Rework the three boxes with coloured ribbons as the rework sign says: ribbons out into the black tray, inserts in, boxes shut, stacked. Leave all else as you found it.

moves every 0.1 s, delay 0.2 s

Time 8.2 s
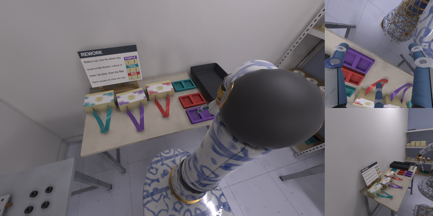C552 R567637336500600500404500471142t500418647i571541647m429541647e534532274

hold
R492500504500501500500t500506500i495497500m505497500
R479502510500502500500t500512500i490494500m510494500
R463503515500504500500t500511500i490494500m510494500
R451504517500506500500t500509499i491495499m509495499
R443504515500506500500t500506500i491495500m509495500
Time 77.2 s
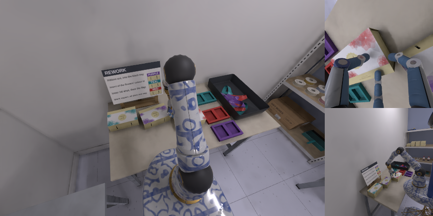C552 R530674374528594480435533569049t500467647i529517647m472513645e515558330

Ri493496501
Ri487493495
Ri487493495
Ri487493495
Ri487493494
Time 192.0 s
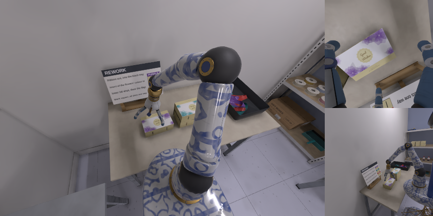C552 R485659361484598494424491564142t500404638i583548638m417547638e537546317

R500536501
R500530500
R500522500
R500512500
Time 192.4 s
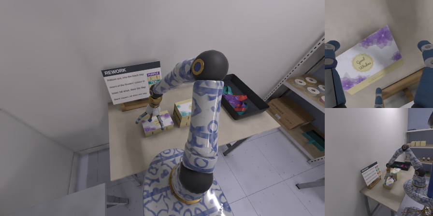C552 R485675361484598493424492564142t500404638i583548638m417547638e535552326

hold
hold
hold
Rt500510506m507497505
Rt500509505m514492507
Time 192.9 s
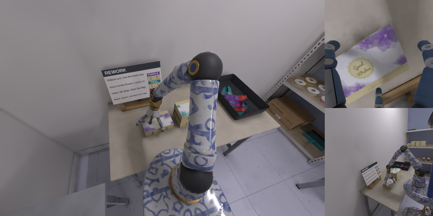C552 R485679361484598494424491564142t500404638i583548638m417547638e534555329

Rt500518509m514492507
Rt500514507m513493506
Rt500512505m511494503
Rt500509503m511494503
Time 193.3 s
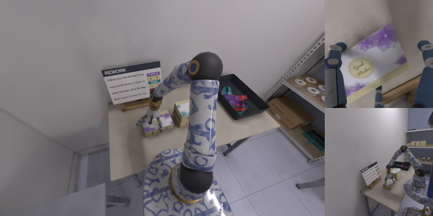C552 R485679361484598494424492564142t500418645i583548638m430540645e534555329

Rt500508503m511492503
Rt500510503
Rt500513504
Rt500515504
Rt500517505
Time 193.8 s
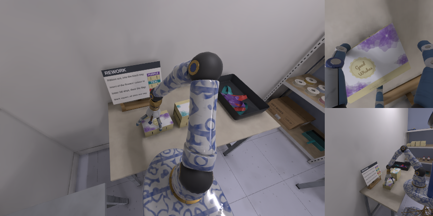C552 R485679361484598493424492564142t500421647i583548638m434541646e534555329

hold
R500499500
R500492500
R500484500
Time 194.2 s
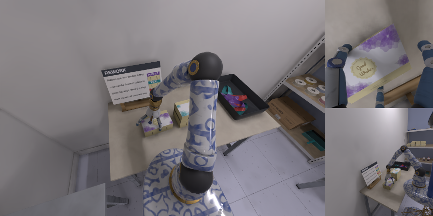C552 R485679361484598493424492564142t500424649i583548638m434544645e534555329

R500474500
R500468500
R500471500
R500477499
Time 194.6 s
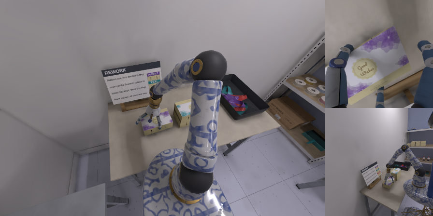C552 R485673361484598494424492564142t500427650i583548638m432545645e535552325

R500487500
hold
hold
hold
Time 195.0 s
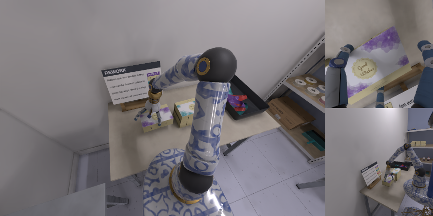C552 R485663361484598494424491564142t500427650i583548638m432545644e536547319

hold
R500486500
R500471500
R501457500
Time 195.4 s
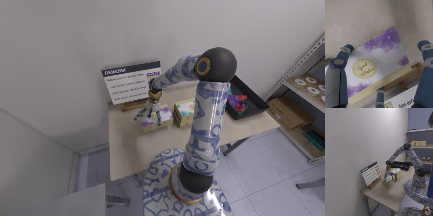C552 R485663361484598494424491564142t500427650i583548638m432545644e536548319

R504450502
R518454510
R533464520e514497489
R543475527499499501500e519503500
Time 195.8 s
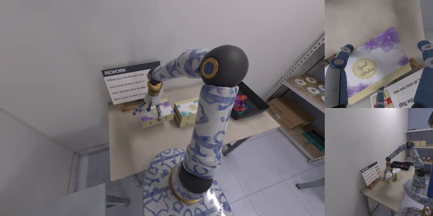C552 R486647362484598494424491564142t500427650i583548638m432545644e536542309

R548483530
R549487530499500500500
R549490530
R550493530499501499500
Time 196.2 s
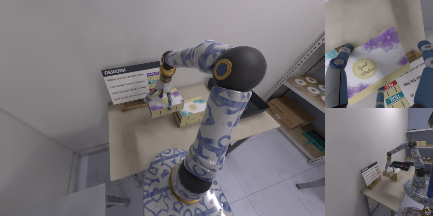C552 R503635372482598493424491564142t500427650i583548638m432546644e543541307

R550496530
R548498529500501499500
R544500527500501499500
R534500521
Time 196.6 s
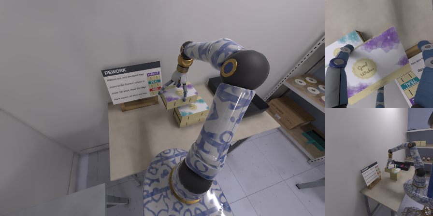C552 R524631384483598491424492565142t500427650i583548638m432546644e551547313

R523501514500501499500
R511500507
R503499502500500499500
R500499500
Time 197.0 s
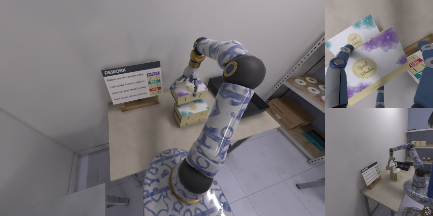C552 R540632393483598490425493566142t500427650i583548638m432545644e556553320

hold
hold
R504502487500500501500
R509505475499500503500e511490480
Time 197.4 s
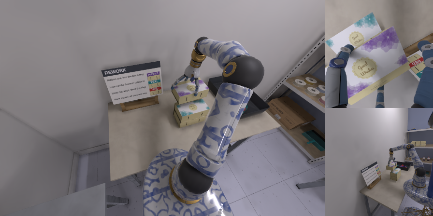C552 R541632394483598490425494566142t500427650i583548638m432546644e557554321

R513506467499500505500e512489475
R514508467499500505500e509489476
R510512475499500503500
R506515485499500502500
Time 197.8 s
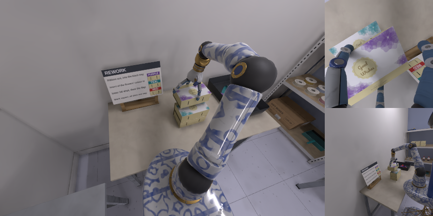C552 R544634385479597489425491566142t500427650i583548638m432546644e560550314

R503515494
R501511498
R500505500
hold
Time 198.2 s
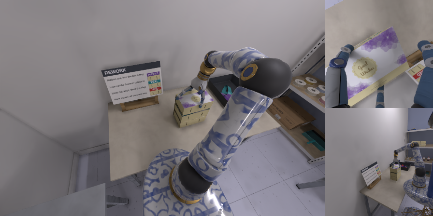C552 R547640377475596488426489566142t500427650i583548638m432546644e562549309

hold
Rt500509502m508492504
Rt500503501m503497502
R500498500t500499500m499500500
R500496500t500498499i501501499m499500500
R500490500t500498499i502501498m499500500
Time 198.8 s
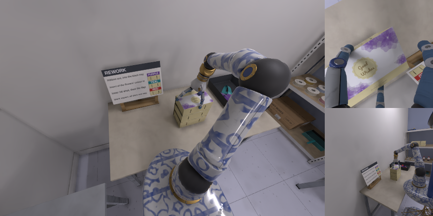C552 R547641377476596488426489566142t500427650i583548638m431547644e563549310

R500483500t500498498i503502497m498500500
R500472500t500491496i506504496m495502499
R500464499t500482490i511506492m486504492
R499465499t500483491i508505495m488502493
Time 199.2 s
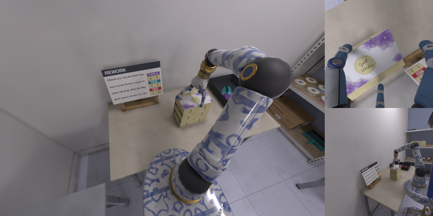C552 R547636377476596488425489566142t500424648i585549636m429547644e562548309

R500474500t500488492i504502497
R500486501i499499501m496499498
Rt500497498i496498502
Ri496498503
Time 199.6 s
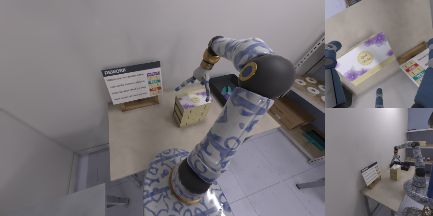C552 R547623377476596489426489566142t500406638i593554630m417550637e558545305

Ri496498503
Ri496498502
Ri496497503
R500499498i496498503
R503493490
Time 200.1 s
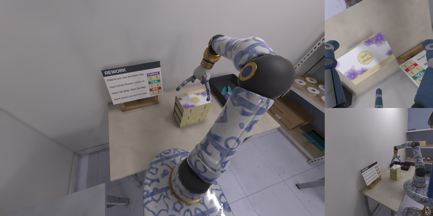C552 R547622378476596488426489566142t500403637i587550635m416549637e558545305

R506485480
R509478471
R510475467
R509479472
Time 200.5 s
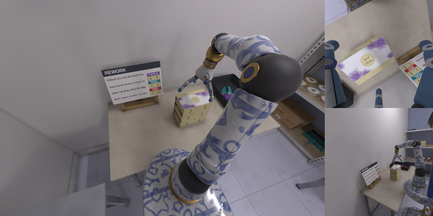C552 R548618372476596489426489566142t500403637i584549637m416549637e556542301

R507485480
R504492490
hold
R500500500
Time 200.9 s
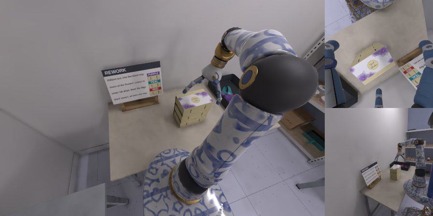C552 R552610361476596489426489566142t500403637i584549637m416549637e549537290

hold
hold
hold
hold
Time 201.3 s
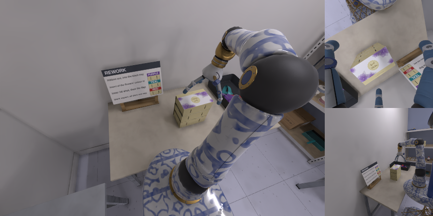C552 R552610361475596488426489566142t500403637i584549637m416549637e549537290

hold
hold
hold
hold
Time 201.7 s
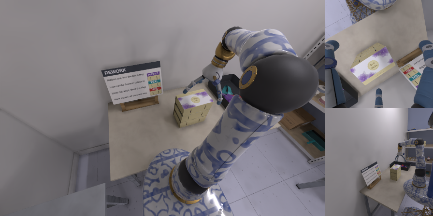C552 R552610361476596488426489566142t500403637i584549637m416549637e549537290

hold
hold
hold
hold
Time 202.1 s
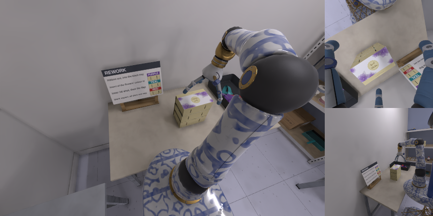C552 R552610361476596488426489566142t500403637i584549637m416549637e549537290

done
